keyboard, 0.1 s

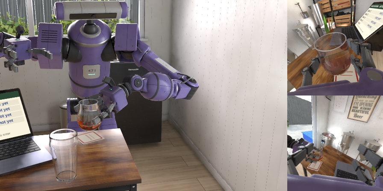R -405 262 1226, 69 16 -71, -72 2 -70, 128. L -206 468 1175, -66 35 -67, -71 0 71, 88. Camera 1468, 0 31 95, 100 -1 0

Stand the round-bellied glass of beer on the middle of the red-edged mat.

L> a4 f7 w5 x9
